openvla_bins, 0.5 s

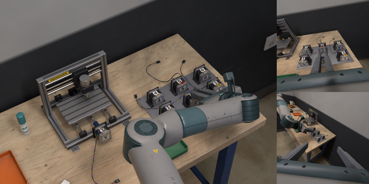R 548 -130 1404, -79 13 60, 27 -80 53, 128. L 194 5 1536, -43 -16 89, 85 -41 34, 13. Camera 1236, -2 -66 -75

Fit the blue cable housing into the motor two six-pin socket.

128 128 128 128 128 128 255 128 131 132 128 128 128 14
